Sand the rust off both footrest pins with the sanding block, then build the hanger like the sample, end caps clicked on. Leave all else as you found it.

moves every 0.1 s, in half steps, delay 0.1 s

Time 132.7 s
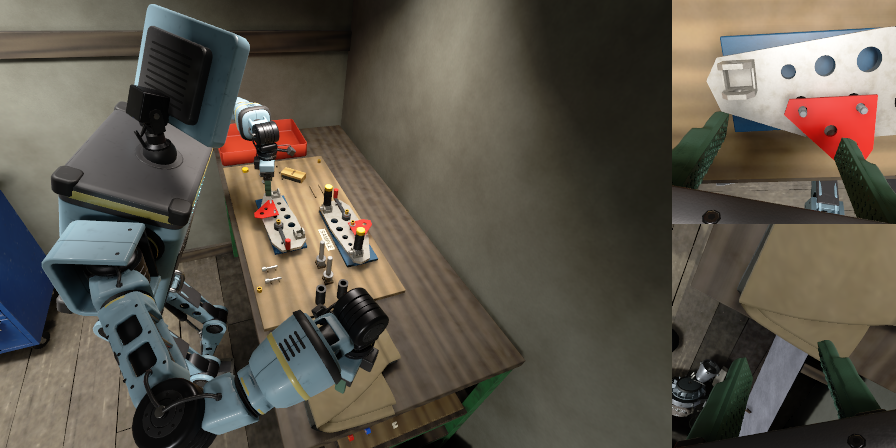C542 R522679332500600500545500589052e455646299 L455697512500600500510500400084e408647573

L474512588500572500473
L474518588500574500500
L474522588500574500500e414494490
L474526585500572500500
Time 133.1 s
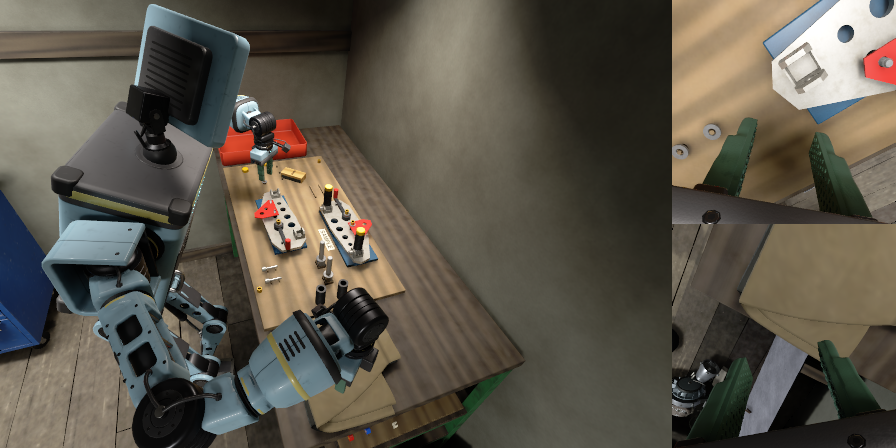C542 R522679332500600500545500589052e455646299 L449700534499600500451500413042e385644573

L476526584502572499500
L474526585502572499500
L474528585500574500500
L474530588501574502500
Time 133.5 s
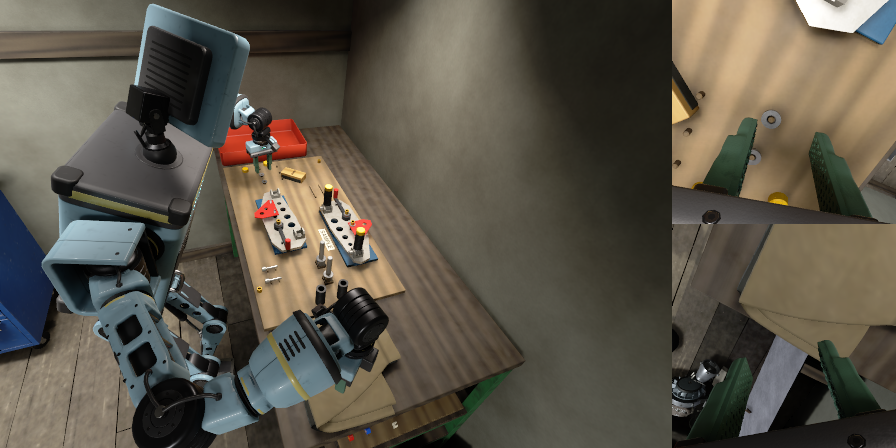C542 R522679332500600500545500589052e455646299 L444705550500600500416500445042e369642570

L479532574502566499500e474498489
L483534551502550499500e485504494
L492526529500532500500
L497514512500516500500
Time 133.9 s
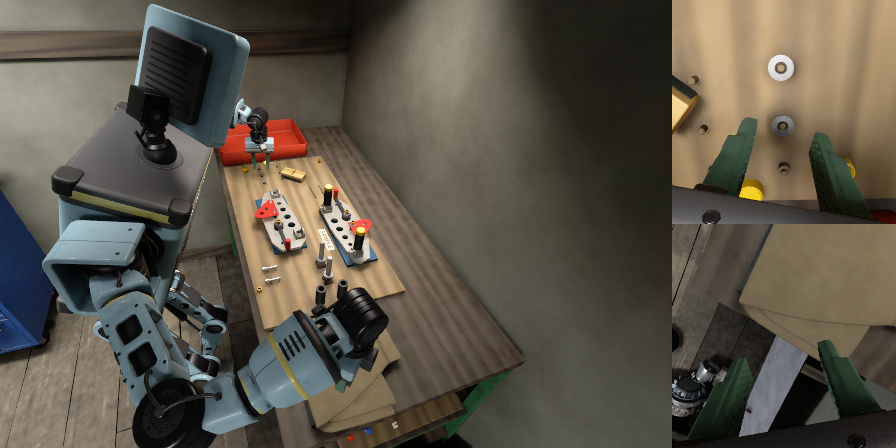C542 R522679332500600500545500589052e455646299 L438713567499600500400499493042e363641568

L500506503
hold
hold
L500508503
L499518506
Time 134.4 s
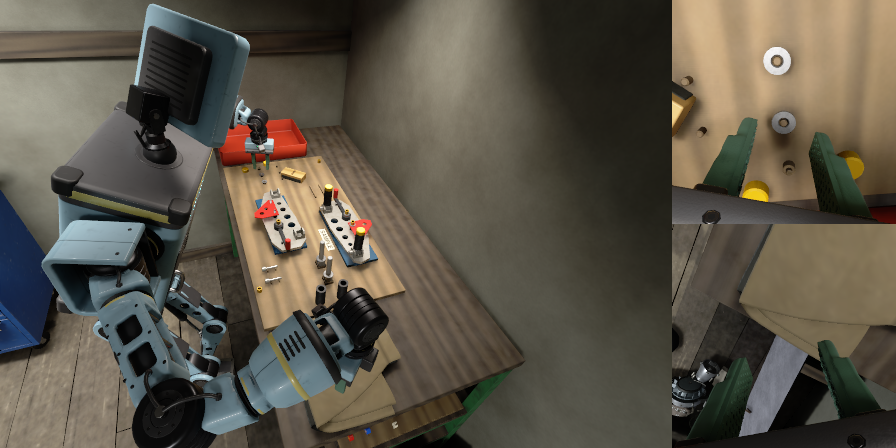C542 R522679332500600500545500589052e455646299 L438714568500600500400500497042e363641568

L501528504
L501534502
L500530500
L499522498
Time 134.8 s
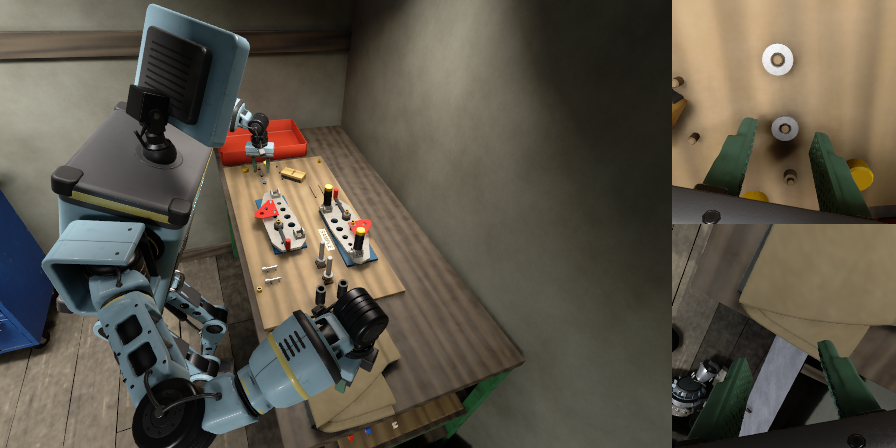C542 R522679332500600500545500589052e455646299 L438720569499600500400499497042e365641568

L500512500
L500504500
hold
L500500500500500500460
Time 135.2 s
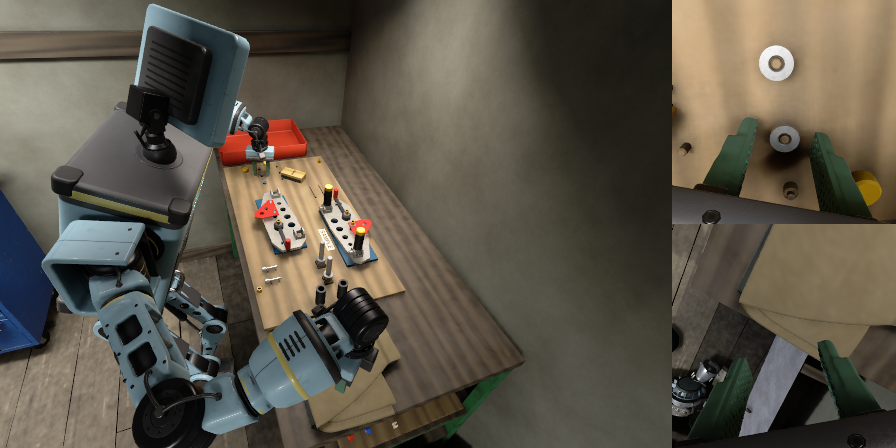C542 R522679332500600500545500589052e455646299 L438723569499600500400499497042e366641569

L500500500500500500460
L500500500500500500466
hold
hold
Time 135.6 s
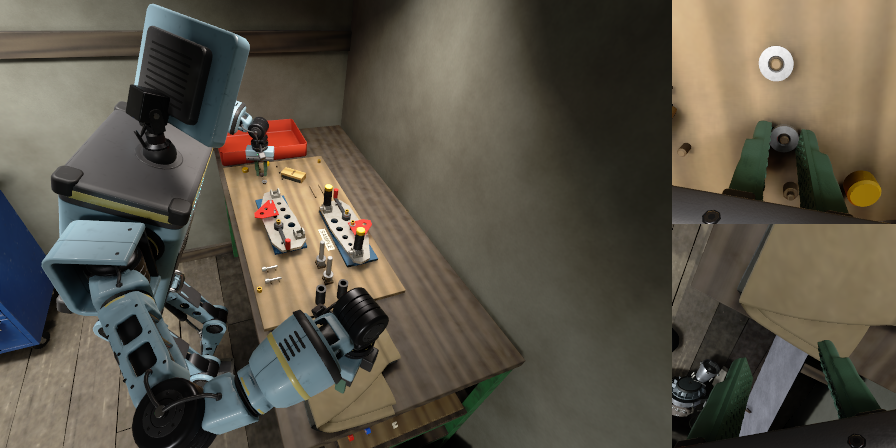C542 R522679332500600500545500589052e455646299 L438723568499600500400499497021e366641569

hold
L500476500
L502452496
L508442474e495504496
L515442451e506508501
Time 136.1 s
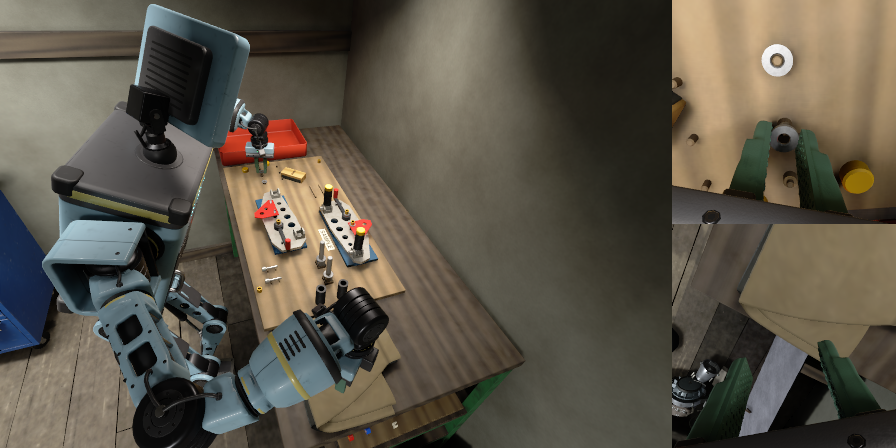C542 R522679332500600500545500589052e455646299 L438718568500600500400500497021e364640568

L522456430e516506508
L526472415e533506513
L528484408e548508516
L528490408e561512517
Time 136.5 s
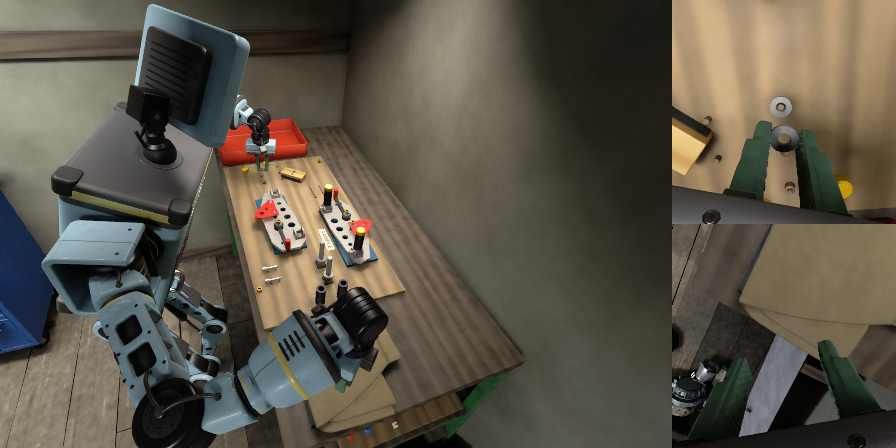C542 R522679332500600500545500589052e455646299 L443708554500600501400500497021e368642569

L529490410500500500500
L528492408
L528492405
L528490408
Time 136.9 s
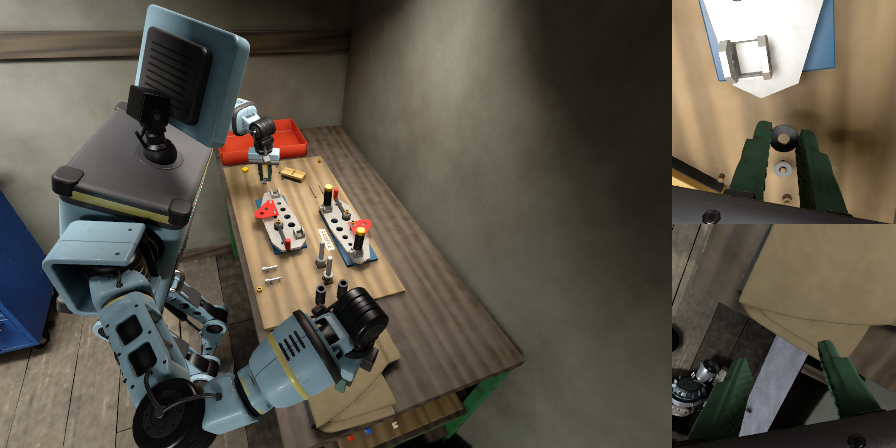C542 R522679332500600500545500589052e455646299 L449706533500600501400500497021e383644573

L528492411
L526496415
L519506435
L512512460e550506490
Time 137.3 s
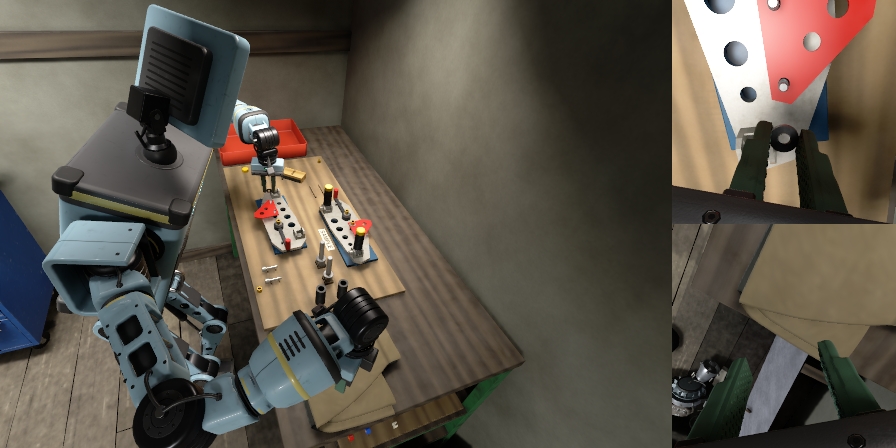C542 R522679332500600500545500589052e455646299 L455704513500600501400500497021e406649573

L507510480
L503504490
L500504497
hold
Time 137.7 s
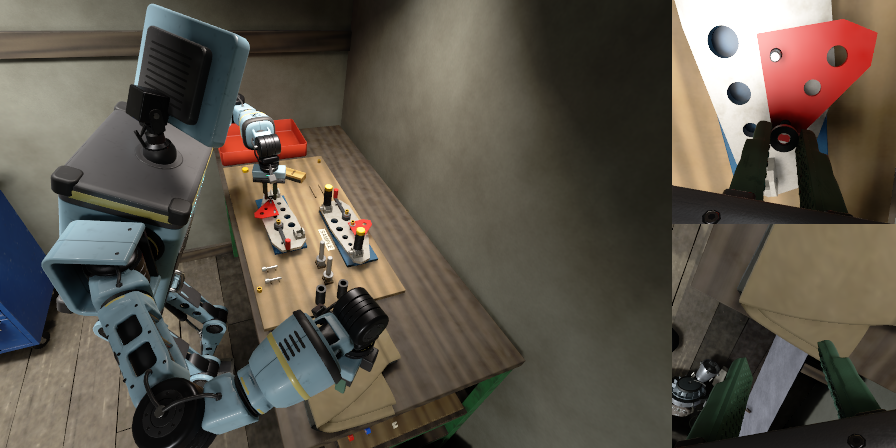C542 R522679332500600500545500589052e455646299 L457706507500600501400500497021e414650571

hold
hold
L498508501
L498518501
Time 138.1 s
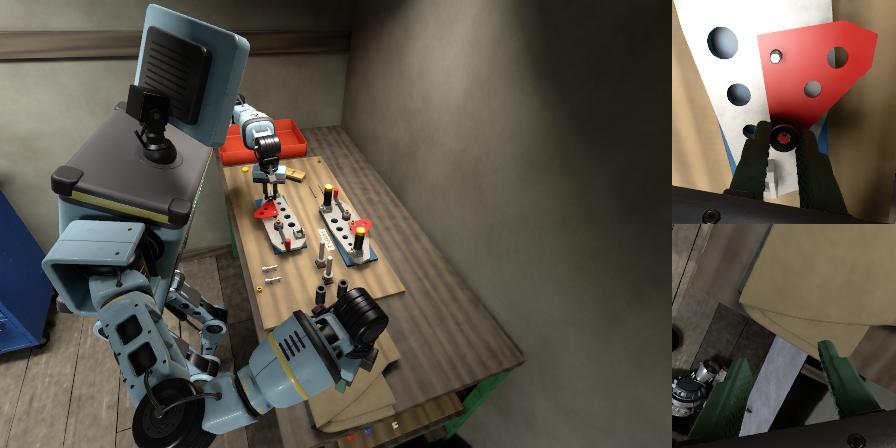C542 R522679332500600500545500589052e455646299 L457706507500600501400500497021e414650571

L500522500
L500520500
L500512500
L500504500
